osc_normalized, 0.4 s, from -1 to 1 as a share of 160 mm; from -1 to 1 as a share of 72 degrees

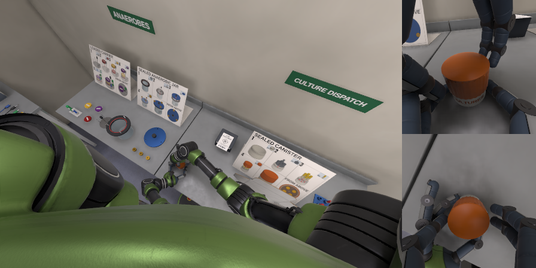R 314 185 870, 0 -1 -100, 36 -93 1, 69, tips 0 -43 146, 12 43 146, -12 42 146. L 310 185 839, 89 -31 -34, -38 -91 -16, 70, tips 0 34 147, 12 -75 147, -12 -32 151. Base. Camera 93 12 1789, 44 8 -89, 18 -98 0

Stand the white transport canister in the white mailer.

[0.000, 0.000, 0.000, 0.000, 0.001, 0.615, -0.10, 0.000, 0.000, 0.000, 0.000, 0.000, 0.000, 0.000, 0.000, 0.000, 0.000, 0.000, 0.000, 0.000, 0.000, 0.000, 0.12, 0.000, 0.000, 0.000, 0.000, 0.000, 0.000, 0.000, 0.000, 0.000, 0.000, 0.000, 0.000]
